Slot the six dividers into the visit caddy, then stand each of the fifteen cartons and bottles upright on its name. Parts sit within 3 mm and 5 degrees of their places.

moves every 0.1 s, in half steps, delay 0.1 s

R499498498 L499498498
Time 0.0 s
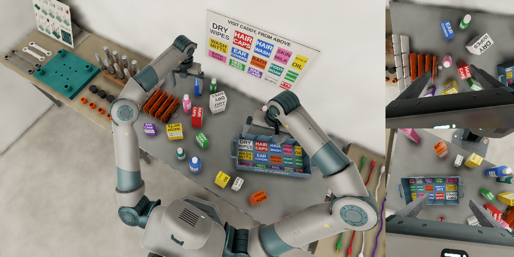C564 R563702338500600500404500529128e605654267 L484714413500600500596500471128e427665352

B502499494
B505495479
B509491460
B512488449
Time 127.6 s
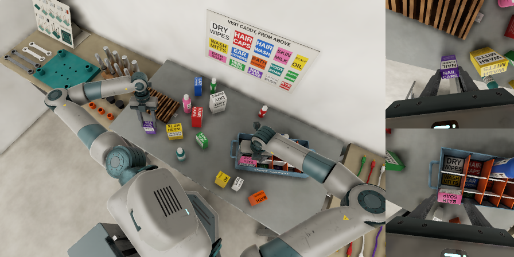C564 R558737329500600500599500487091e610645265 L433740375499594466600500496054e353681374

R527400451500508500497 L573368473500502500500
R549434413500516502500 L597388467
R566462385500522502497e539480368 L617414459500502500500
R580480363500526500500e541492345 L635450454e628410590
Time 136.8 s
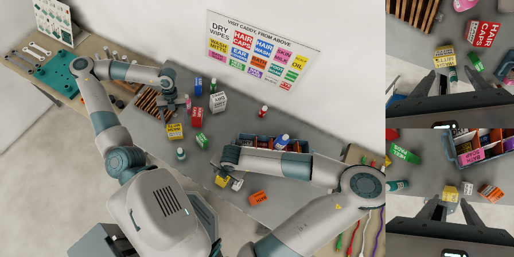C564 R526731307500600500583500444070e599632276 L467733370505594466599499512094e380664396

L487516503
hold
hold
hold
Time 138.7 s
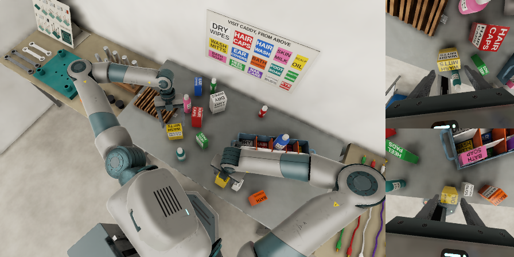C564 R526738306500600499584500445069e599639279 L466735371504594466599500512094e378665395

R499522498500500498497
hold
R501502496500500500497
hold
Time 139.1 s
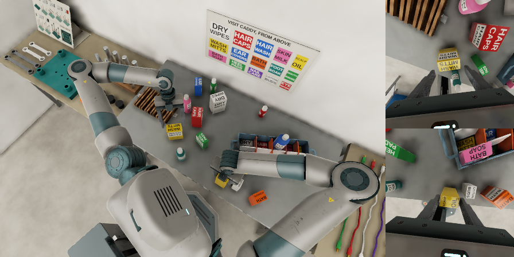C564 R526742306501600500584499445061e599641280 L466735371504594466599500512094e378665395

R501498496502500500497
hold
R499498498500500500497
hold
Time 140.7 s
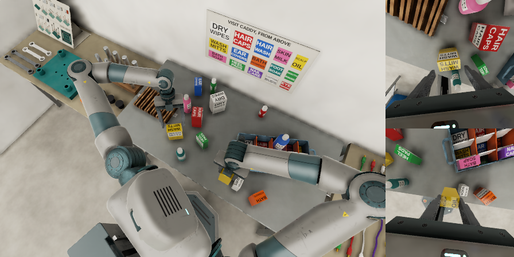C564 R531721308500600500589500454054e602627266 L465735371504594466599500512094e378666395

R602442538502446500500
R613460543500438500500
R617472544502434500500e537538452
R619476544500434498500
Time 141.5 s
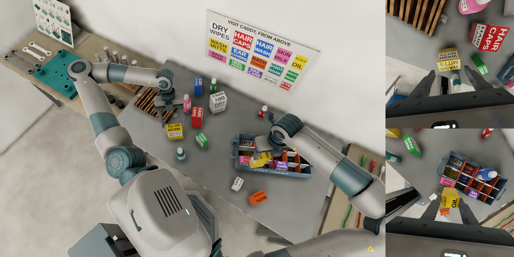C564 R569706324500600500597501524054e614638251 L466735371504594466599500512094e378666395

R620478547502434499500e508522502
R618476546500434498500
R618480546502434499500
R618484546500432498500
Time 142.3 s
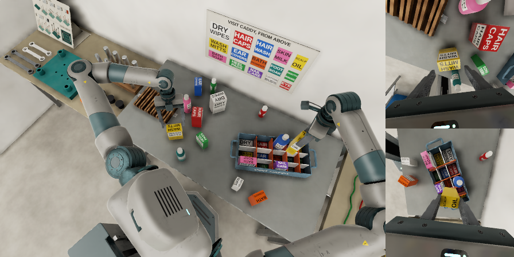C564 R611704340499600499551501586054e614647257 L466735371504594466599500512094e378666395

R596566536503446497500
R582570533501454496500
R564564524500464498500
R541550517500476498500
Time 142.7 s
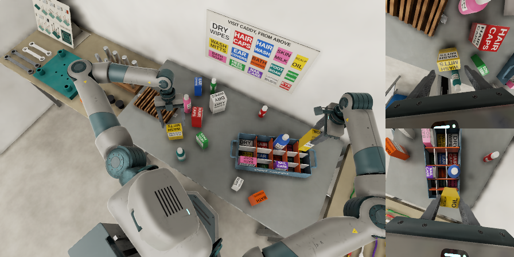C564 R627715347499600500522501598054e613656264 L466735371504594466599500512094e378666395

R522534510502486499500
R511520505502492499500
R504510501500496498500
R502502500500498498500
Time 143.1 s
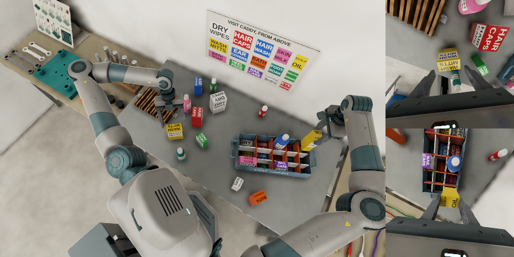C564 R632721349499600500513500599054e613659266 L466735371504594466599500512094e378666395

hold
R500498498
hold
R499498496
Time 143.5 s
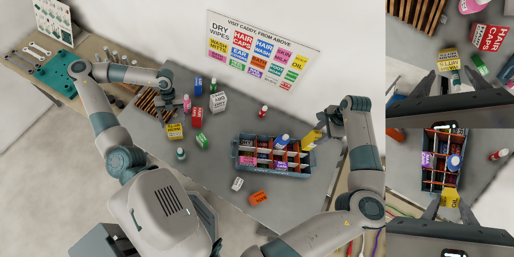C564 R632722349500600500512500599054e613659266 L466735371504594466599500512094e378666395

R499506496
R499520496
R499544496
R501568496
R501578496 L500506498
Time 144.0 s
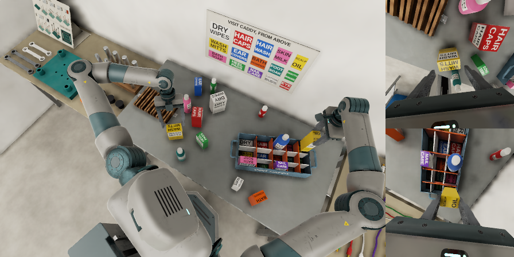C564 R632727349500600500512500599054e613662265 L466735371504594466599500512094e378666395

R499574498 L500520498500498500500
R499556498 L499538498
R499536498 L497550497
R499518496 L499550498500498500497
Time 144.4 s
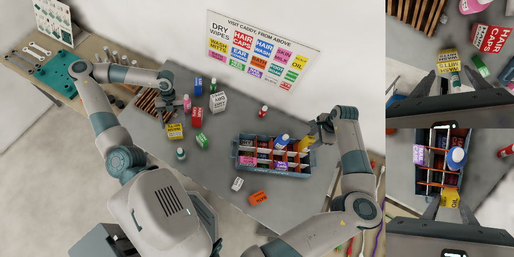C564 R632739349500600500512500599054e614669265 L466740371504594466599500513094e378667395

L499538498
L500522498500500498497
hold
L500500498502500499497
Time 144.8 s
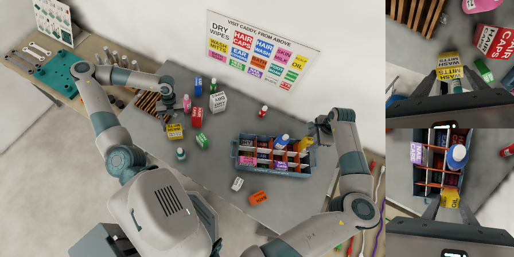C564 R632741349500600500512500599054e614669265 L465746371504594466599500513088e378668396

hold
R500498498500500500513 L501496496502500500497
hold
L501498496500500500497
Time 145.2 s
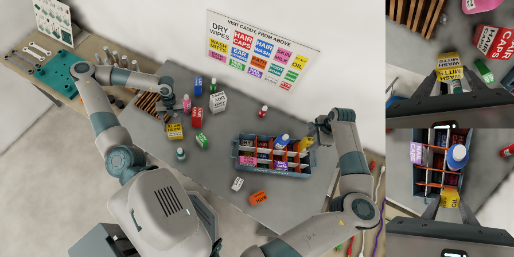C564 R632741349500600500512500599067e614669265 L466747371505594466599500513082e379668396

R499500498 L499498498
L499498498500500500497
hold
R499486496e497488503 L500488498500500500497
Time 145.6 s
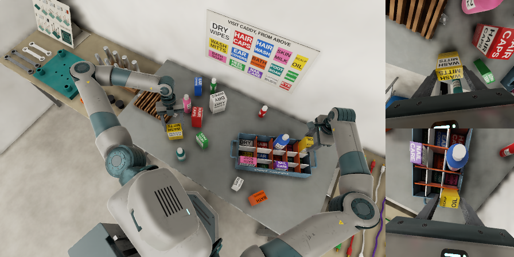C564 R632741349500600500512500599067e614669265 L465746371505594466599500513078e378668396

R499464496 L500468498
R499428496 L507438496500500500497
R499396496 L519408490e518468509
R488384491500496500500 L537392485500504500500e547450520
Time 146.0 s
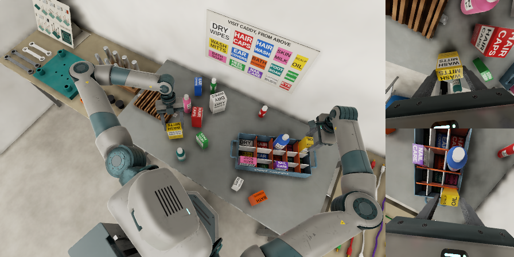C564 R632734349500600500512500599067e614663265 L466740371505594466599500513078e379666396

R471392483500490500500 L559392478e571434530
R442420467500478500497 L577402472500506502500
R414452449500466500500 L593414468500508500500
R390482437500456500497 L602434464500510500500
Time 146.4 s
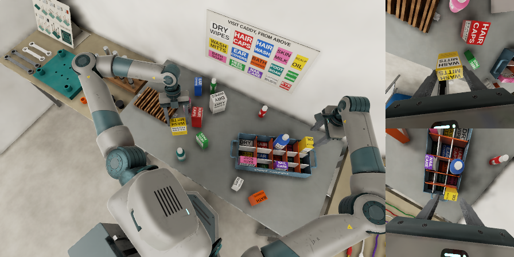C564 R626717346501600500504500600064e615655259 L477722368503594466599500511078e393654401

R379498431500454502497 L611460460500510500500
R377510432500452502497 L618482457500510500500e648446527
R379522432498454501497 L624494457499508498500e648454519
R379532432498452501497 L624498457499508498500e648462510
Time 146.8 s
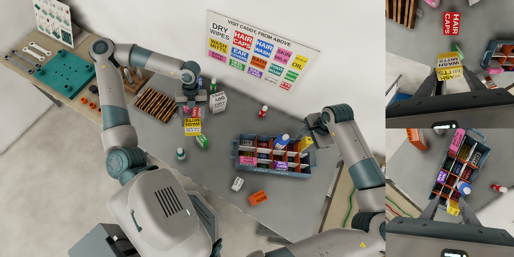C564 R605716335501600501477499597058e619654249 L496716362501594466600501504078e417644406

R379536432497454503497 L624498459499508498500e648472502
R378536434499454504497 L622500458500510498500e647480496
R378536434499454504497 L622504458500510498500e645486489
R378536434500452502497 L622508458500510498500
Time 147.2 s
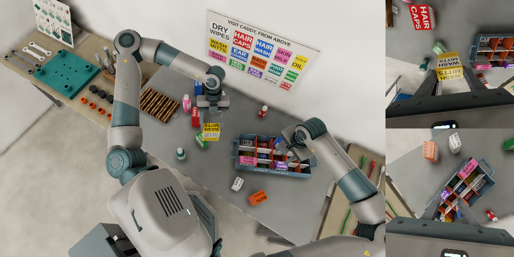C564 R585722324501600501451500587052e620657246 L518716355499594466600501499078e443639406

R376536434498452501497e498514516 L622512458500510498500
R376536434498454501497e496516526 L622514458500510498500
R376536434498454501500e491512537 L621514460500510498500
R384540438500456502500 L616518463500508498500
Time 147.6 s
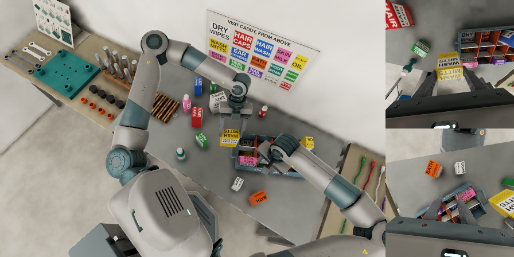C564 R564729312501600500429501570048e619659250 L540718348497594466600501492078e467640401

R394548445500458502500 L603524466500508498500
R416552456499468504500 L581528473
R445548472500480502500 L553530485500504498500
R471538484500490502500 L529528493
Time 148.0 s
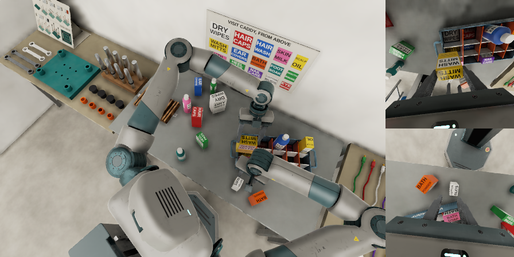C564 R548737303501600501414500552048e617664257 L557722342495594466599501488078e483644395

R485526492 L511520497e518512494
R493516496 L502512499
hold
hold
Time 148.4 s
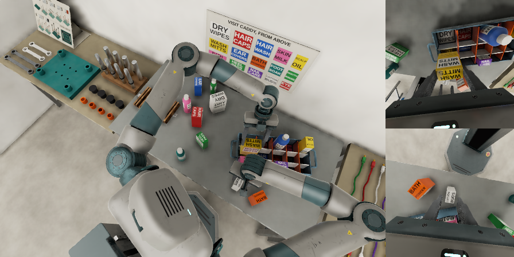C564 R545742302500600500413500549048e617667258 L560726341495594466599500487078e485645395

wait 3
R498498501
hold
L496498499
hold
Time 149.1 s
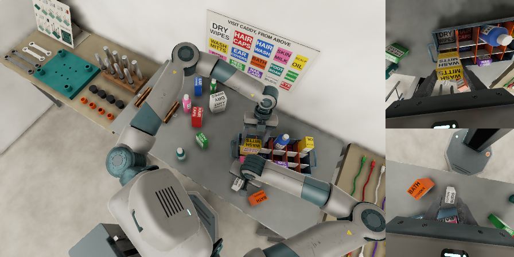C564 R545742302500600500413500549048e617667258 L560726341495594466599500487078e485645395

hold
hold
L500512500
L500530500
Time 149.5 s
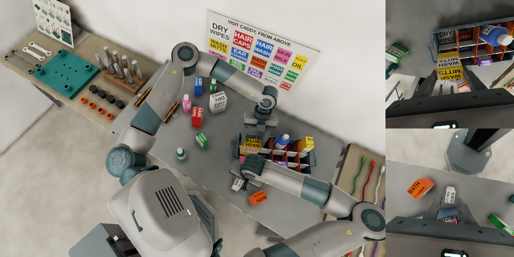C564 R545742302500600500413500549048e617667258 L560726342496594466599500487078e485645395

R498498500 L498558500
R498500500 L498576500
R498512500 L498580500e516548502
R498526500 L498568500e515538500
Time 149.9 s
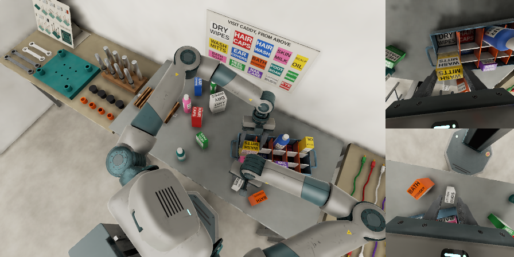C564 R545742303500600500413500549048e617668259 L560738342495594466599500487078e487652396

R499540498 L498548500
R499548498500500500497 L498528500
R499540498 L499512498
R498526500500500500497 L499504498500500500514
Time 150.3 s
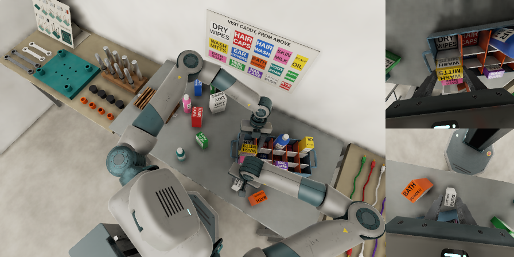C564 R545750302500600500413500549045e617674259 L560745342495594466599500487078e488656396

R498512500
R498504500500500500497
hold
R499498498500500500497
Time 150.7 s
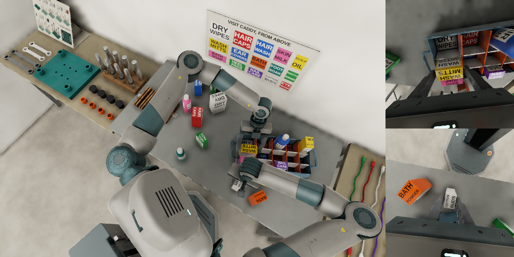C564 R545752303500600500413500549039e617675259 L560745342495594466599500487092e488656396

hold
R498498500500500498497
hold
R498498500500500500497
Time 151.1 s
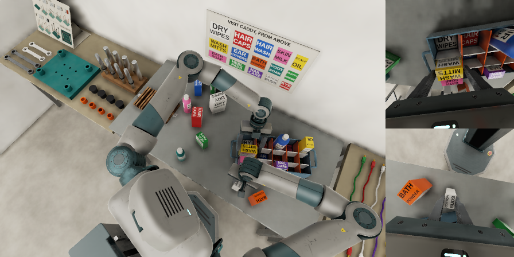C564 R545752303500600500413500549033e617675259 L560745342495594466599500487092e488656396

hold
R499496498500500500497 L498494500
R499480498e502478499 L498478500
R502456500500502500500 L498454500
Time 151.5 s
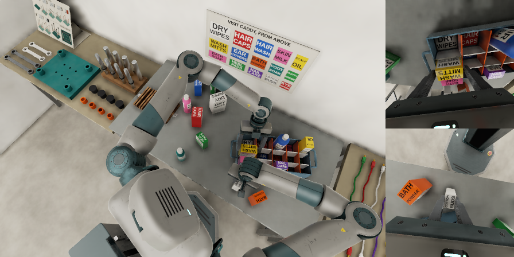C564 R545751302500600500413500549032e617674259 L560745342495594466599500487092e488655396

R516428504500510500497 L495424503
R535412509500518500500 L491408512502498499500
R564414516500532500500 L480418540506492500500
R587426524500544500500 L468444570511488499500e444458517
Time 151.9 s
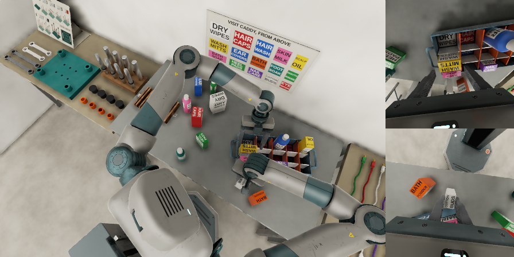C564 R551738304500600500418500557032e618664254 L558731344496594467599500489092e484648396

R602438528500552500500 L455474598513482499500e432470524
R608442529500554500500 L449490613515480500500e423480528
R610442530500554498500 L443500620516478500500e423490528
R610444530500554498500 L443502620516478500500e426492525
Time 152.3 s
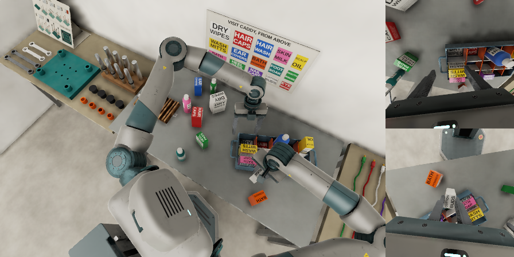C564 R569727309499600500440500580032e621658242 L550728363500597475600500500092e470643401

R612450530500554498500 L443502622516478502500e427492521
R614460531500556500500 L443502622516478502500e434494516
R618476530500558498500 L443502622518478502500
R620488532500558498500 L443502620518480502500
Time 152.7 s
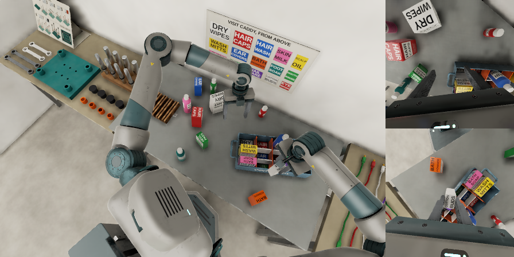C564 R589720315499600500470500596032e622655236 L541729384502599484599500514092e457641405

R620500532500558498500e500500498 L443502620517480504500
R614510531500556498500e500506508 L441502619517478504500
R593530523500546498500 L445504612516480504500
R566550517500534498500 L451508597514482503500
